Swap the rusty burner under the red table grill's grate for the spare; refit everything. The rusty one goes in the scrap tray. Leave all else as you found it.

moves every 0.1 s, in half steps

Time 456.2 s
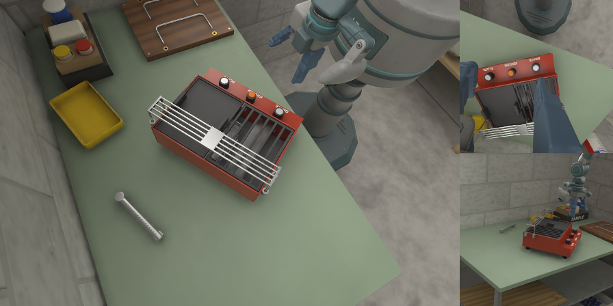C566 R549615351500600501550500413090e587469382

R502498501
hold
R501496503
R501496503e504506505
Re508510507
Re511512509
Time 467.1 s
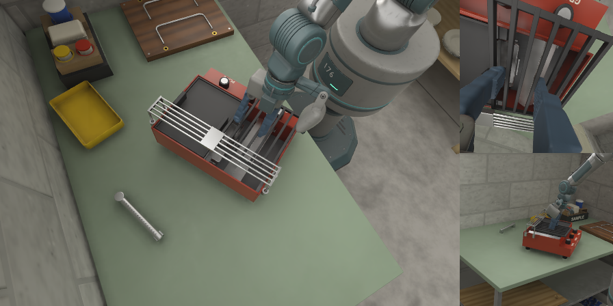C566 R533641330492598479585496448055e590512385

R542482568
R538478551
R538478533
R549476506501502502500
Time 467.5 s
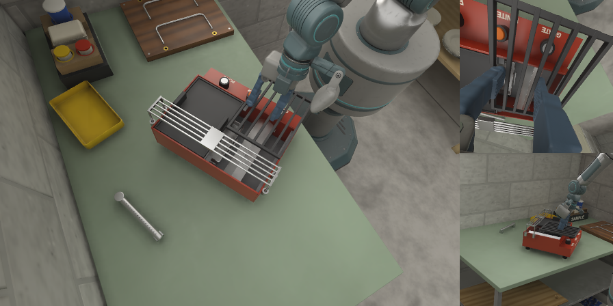C566 R541638339492598479585496448055e596506392

R564474484501506502500
R581472466500508500500
R593474456499508498500
R599474449499508498500
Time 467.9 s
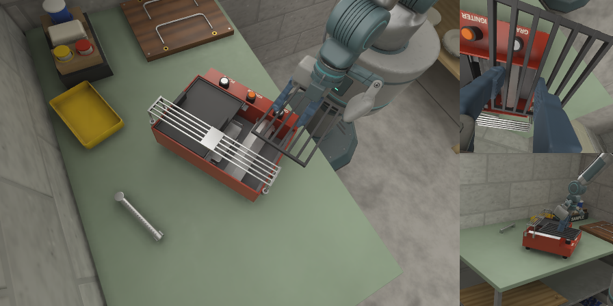C566 R558635332490598481581497442055e606502393

R598476448499508498500
R592482440499510498500
R587490429499510498500
R572502417499512498500
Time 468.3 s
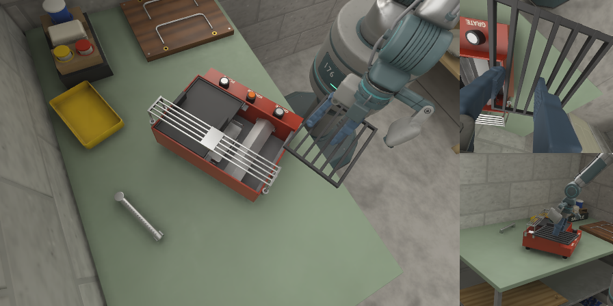C566 R574633321489598482577497437055e615501389

R556516409499512498500
R536528403499510499500
R519538401499510499500
R504544404497510500500
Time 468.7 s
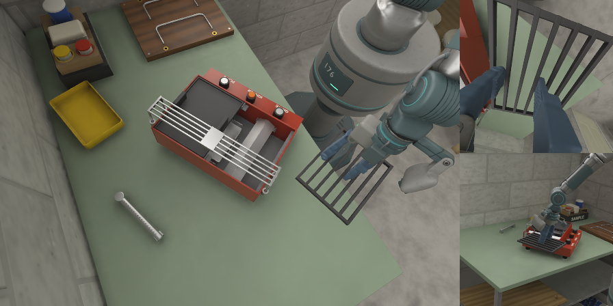C566 R583640301488598483571497430055e615508373

R494548405497510500500
R487548406497510500500
R485550406499510501500
R486552412499508502500
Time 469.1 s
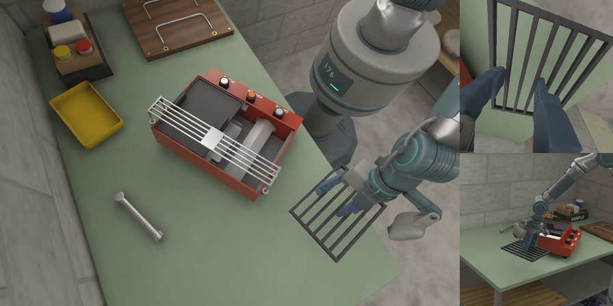C566 R580653279486598484565497424055e611521356

R490554419498508499500
R491558438497506500500
R492558461
R497546485
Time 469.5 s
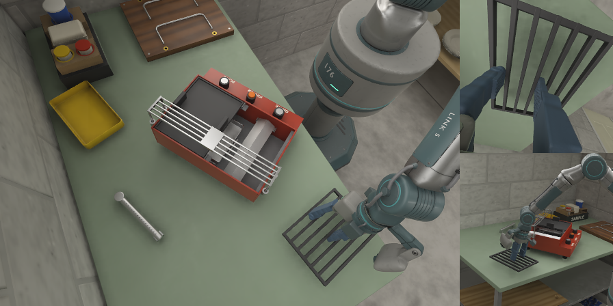C566 R579667267485598484563497422055e609535343

R498528496
R499510502
R499498502500502500500
hold
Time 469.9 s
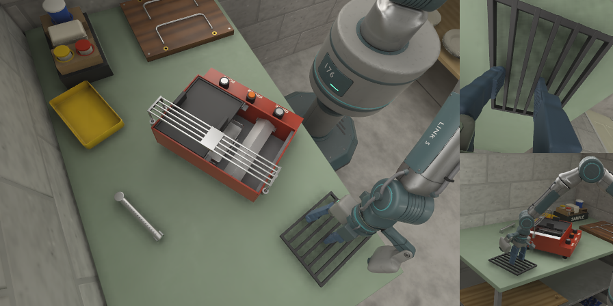C566 R579671267485598484562496422055e608539341

R500490503500500500500
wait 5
R500488503
hold
hold
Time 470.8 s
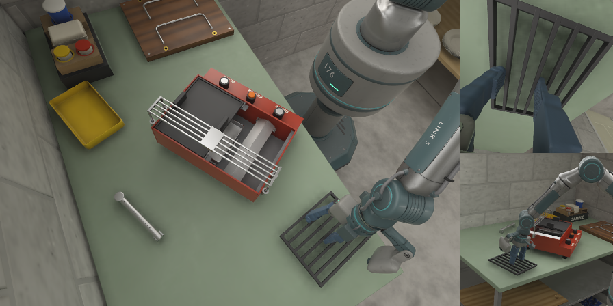C566 R579670267486598484562496422055e608539341

hold
R500492503
R500496503
R502500501
R502502501
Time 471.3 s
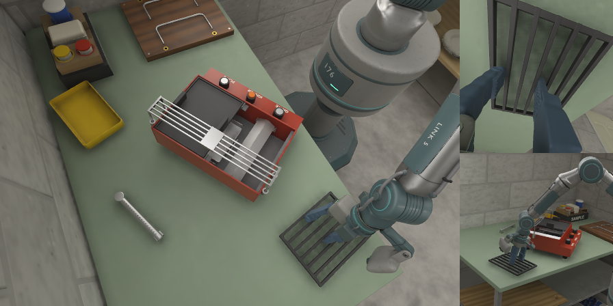C566 R579671267486598484562496422055e608540340

R503502502
R502502504
R500502503
R500502503
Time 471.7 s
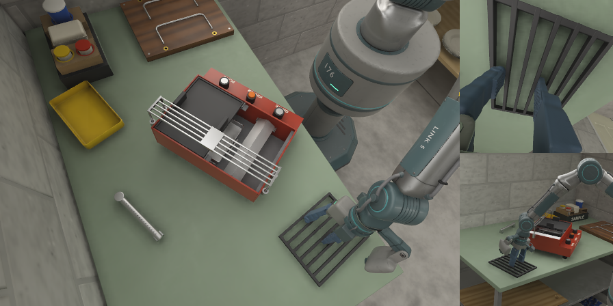C566 R579673267486598484562496422055e608541340

R500506503
R500492503
hold
hold
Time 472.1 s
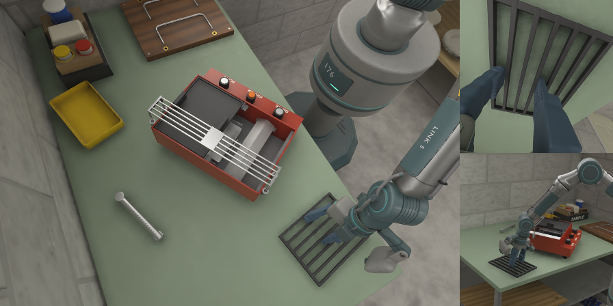C566 R579673267486598484562496422055e608541340

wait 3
R502498501500500500510
R500498500499500502503
hold
hold
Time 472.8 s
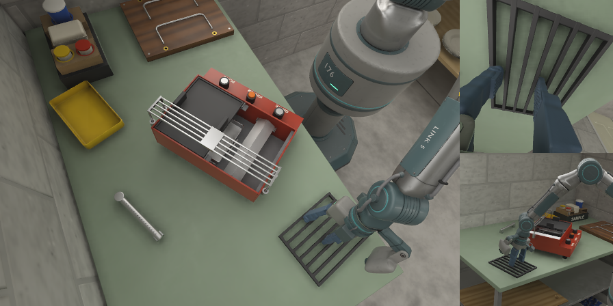C566 R579673266485597483562496422058e608541339

R502498504
R502484504
R504468505
R505446514
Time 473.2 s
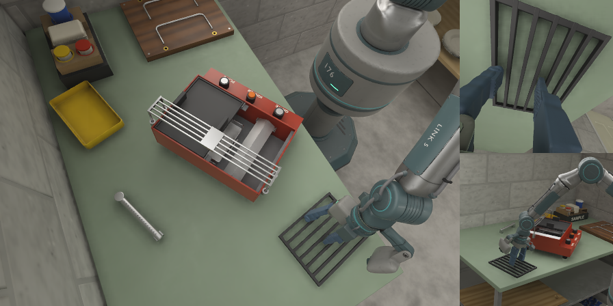C566 R579671267485597483562496422058e608539341

R506432525499498502500
R496422545494494505500
R484424568487490508500
R472428585481488511500
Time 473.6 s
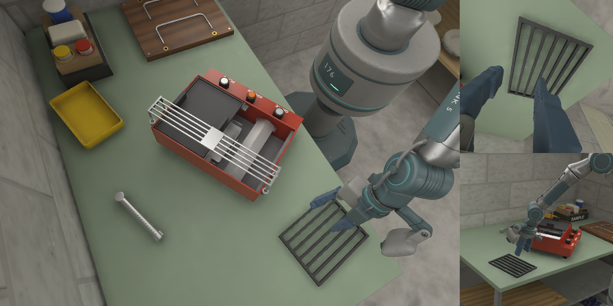C566 R578656275483596478565494424058e610525352

R468432589480488512500
R465434587479488514500
R461436587480488515500
R456440589483488514500
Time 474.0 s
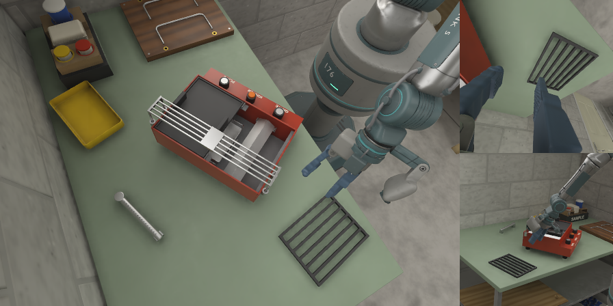C566 R572645291478590463572490431058e610511371

R450446587487488512500
R447458579491488510500
R448468569493490507500
R441474565497492506500
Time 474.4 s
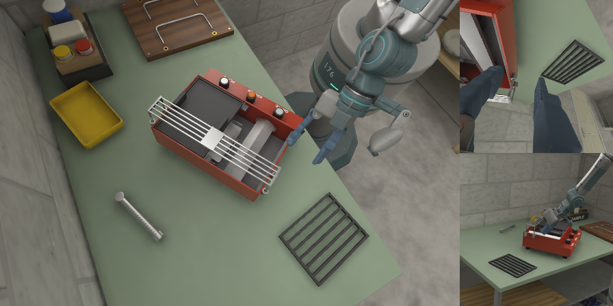C566 R560634309474584452579490440058e609504386

R430476571499490504500
R422482571498490507500
R425492563497490508500
R430510539495492507500
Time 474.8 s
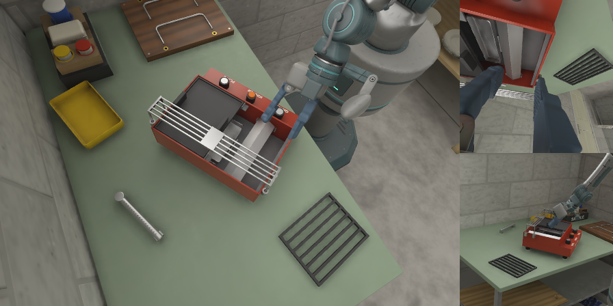C566 R544631323474581448584492446058e603503394

R441534510497494505500
R454548488498498504500
R474544480
R488528481
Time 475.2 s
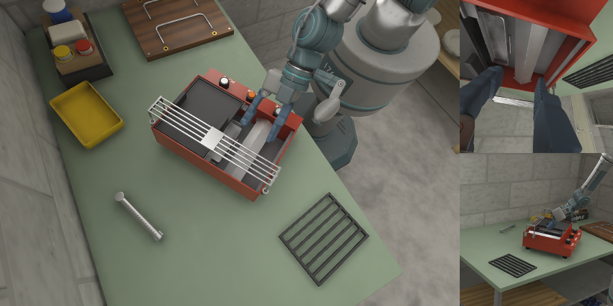C566 R534640322474580446585492448058e592509389

R497512492
hold
hold
hold
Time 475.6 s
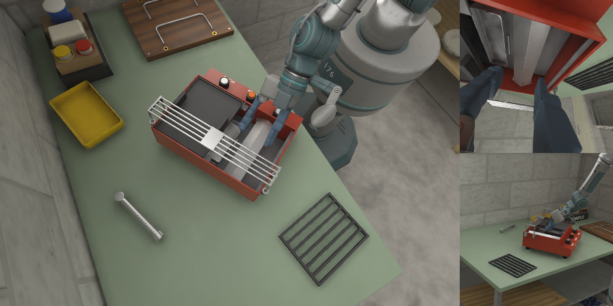C566 R534642321474580446585493448058e591510388

hold
hold
hold
R503498500
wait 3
R496512495498500501503
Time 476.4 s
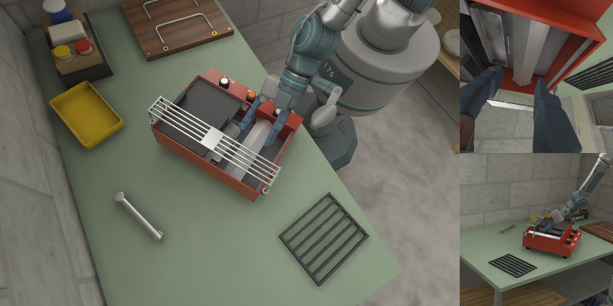C566 R534642321473580446585493448058e591510388

R493528488498500501503
R489544486
R491548489
R495540496
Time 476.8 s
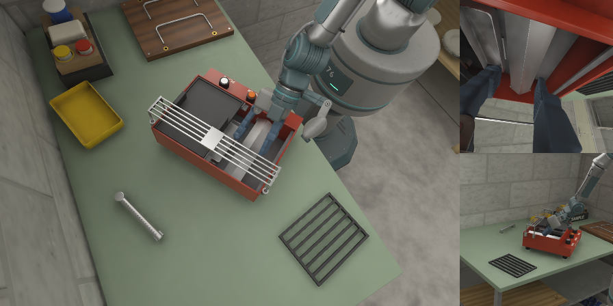C566 R532650318474580445585493448061e585516382

R497528502
R499512506
hold
R501498502
hold
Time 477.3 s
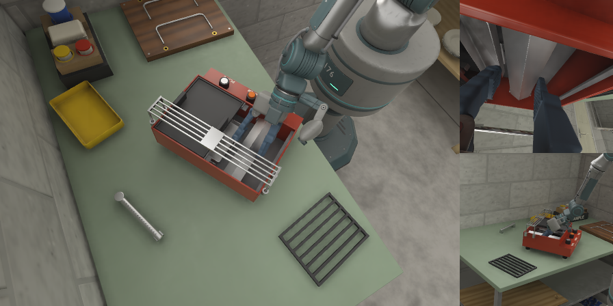C566 R531654318473579445585493448061e582518381

hold
hold
R501498502501500502460
R501498502501500502460
R503498500500500500460
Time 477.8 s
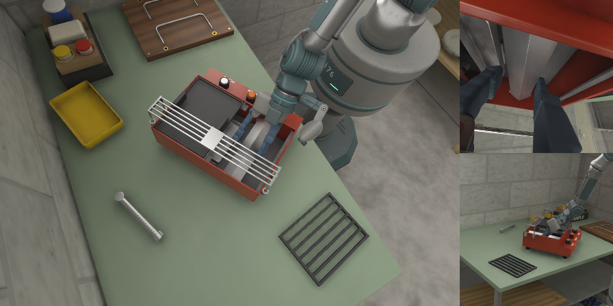C566 R531654318473580446585494448053e582518381

R503496500499500498460
R501496502500500500490
R501498502500500500490
R501498502500500500490
hold
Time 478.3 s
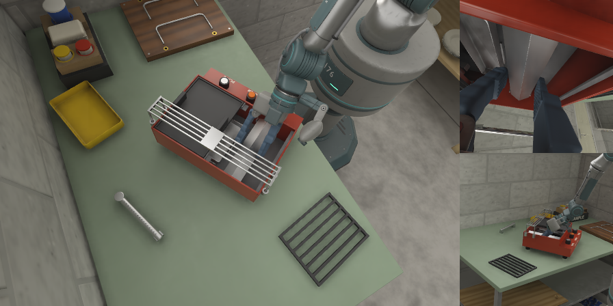C566 R531654318473580446585493448051e582518381

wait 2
R501490502
R501478502
R501458502
R501442502
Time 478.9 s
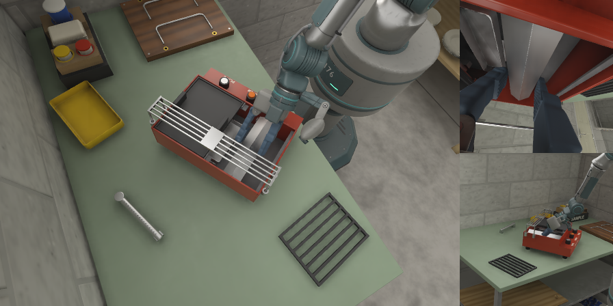C566 R531650318473580446585493448051e585516382

R501438502
R503448500
R503468500
R501484502
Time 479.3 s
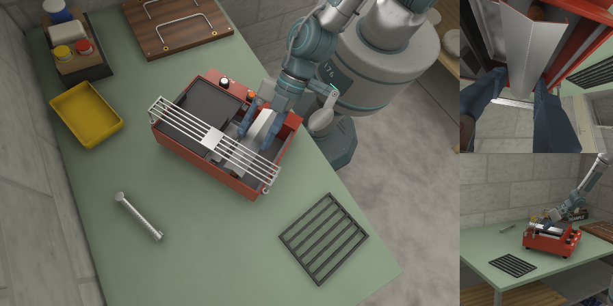C566 R532640318473580446585493448051e591510387

hold
hold
hold
R509498516
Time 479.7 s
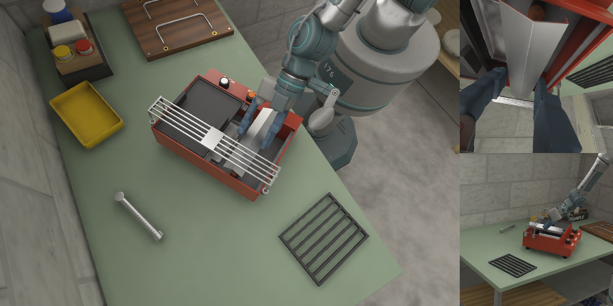C566 R531640318473580446585493448051e591510387

R520500533
R536496558500500503500
R547494575
R548482574
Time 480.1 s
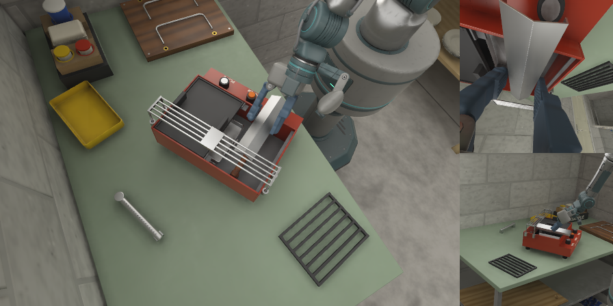C566 R539640331472579446585494448051e594507392

R541470562
R537444543502504499500
R535424524502506499500
R540428502502508499500
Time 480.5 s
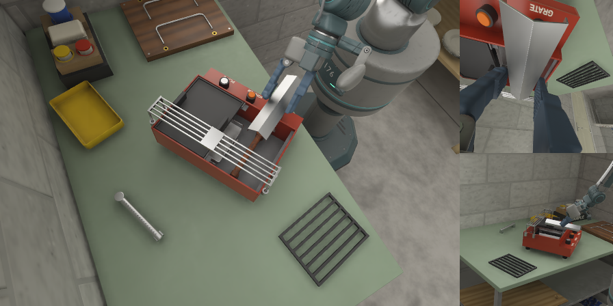C566 R545630338471579447584494446051e607499403

R543448487500508500500
R544474475500508500500
R547492472498508501500
R542506475498506501500
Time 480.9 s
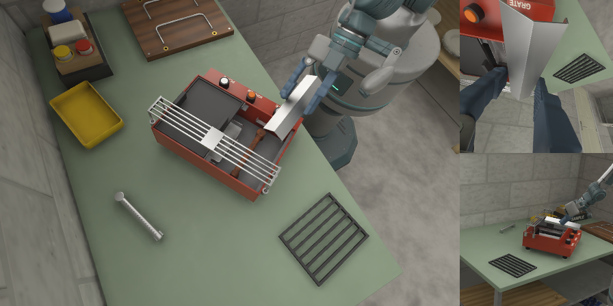C566 R556624333467579449580494440051e617497406

R535510477500504500500
R531512480500504500500
R529514479500504500500
R530516480499504501500
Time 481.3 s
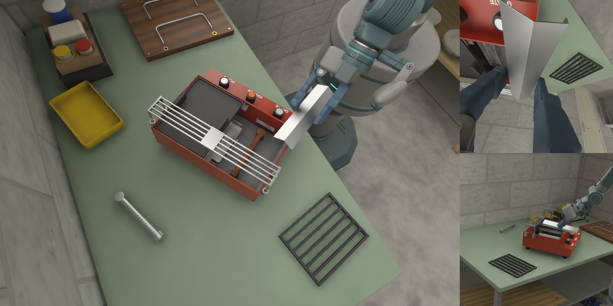C566 R562627329466580450578494438051e618497403

R533518477499506501500
R536520474500506500500
R541526468500506500500
R547538453500508500500
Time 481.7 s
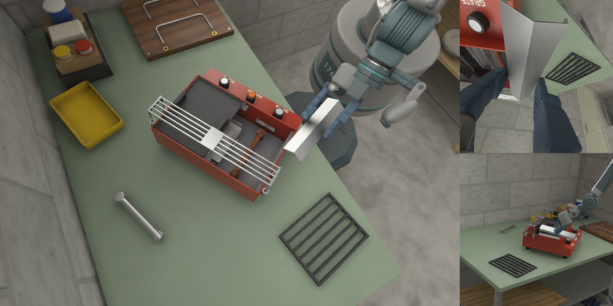C566 R570633322464580451575494435051e618499396

R548552443500512500500
R532564431500514500500
R511570426500514500500
R479570426500514500500
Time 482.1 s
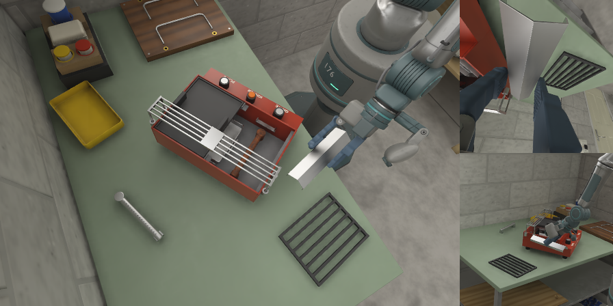C566 R575647307460580456569494427051e616507375

R458568434499514502500
R454570448497512500500
R463572462497510500500
R478568482
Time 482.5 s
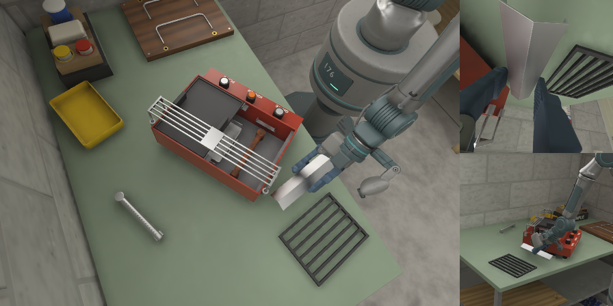C566 R568661297456580458563494423051e609521357

R491560496
R499544504
R501526503
R501508503
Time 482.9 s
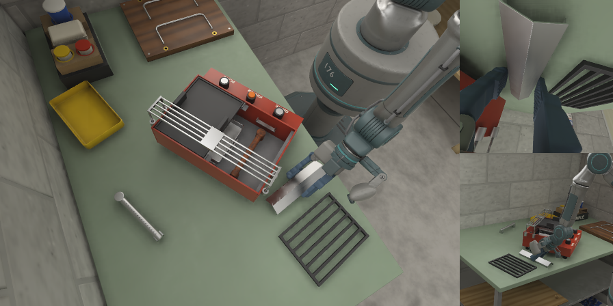C566 R567671296456579458563494422051e606529350

hold
hold
R501496503
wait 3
R499498502500500500510
R499498502500500500507
hold
